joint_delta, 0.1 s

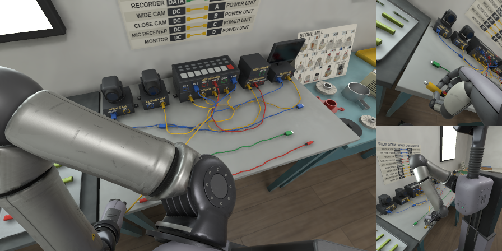R joints 127 3 38 142 88 70 27, 299 -110 66, 20 3 -98, 13 -99 0, 1, tips 13 28 90, 15 47 93, 6 38 53, -9 36 47. Torso joints 826. Base. Head -77 53. Camera 67 -74 630, 13 -58 -80, -97 -23 0

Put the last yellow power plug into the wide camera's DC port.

R506540457479504488474499t505522485i506477480m500500500r500501499 B500500500 E501500
